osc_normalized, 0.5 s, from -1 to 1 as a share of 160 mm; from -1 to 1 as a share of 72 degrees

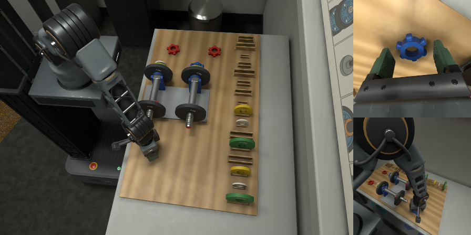R 358 -234 43, 0 0 -100, -54 84 0, 74. Base. Camera 575 -585 1006, -12 45 -89, 99 12 -7

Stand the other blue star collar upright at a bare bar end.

[0.000, -0.002, -0.081, 0.000, 0.000, 0.000, -0.58, 0.000, 0.000, 0.000]
